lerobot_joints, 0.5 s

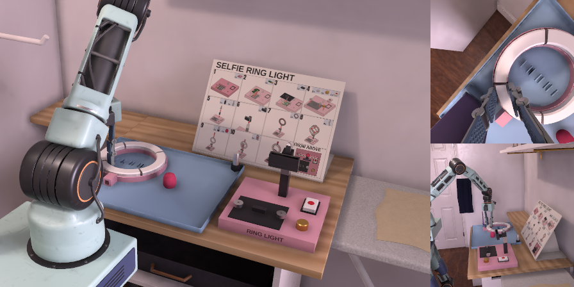R joints -4 43 33 100 -31 46 -8, 478 244 44, 1 0 -100, 87 -49 1, 27. Torso joints 437. Base. Camera -559 -526 754, 82 34 -45, 41 -91 5
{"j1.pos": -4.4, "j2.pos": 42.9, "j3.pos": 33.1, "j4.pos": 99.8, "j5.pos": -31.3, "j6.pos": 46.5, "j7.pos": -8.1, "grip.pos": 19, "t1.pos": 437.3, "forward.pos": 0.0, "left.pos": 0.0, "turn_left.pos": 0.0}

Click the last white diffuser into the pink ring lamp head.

{"j1.pos": -4.2, "j2.pos": 42.2, "j3.pos": 33.4, "j4.pos": 100.1, "j5.pos": -31.0, "j6.pos": 46.7, "j7.pos": -8.2, "grip.pos": 0, "t1.pos": 437.3, "forward.pos": 0.1, "left.pos": 0.0, "turn_left.pos": 0.0}
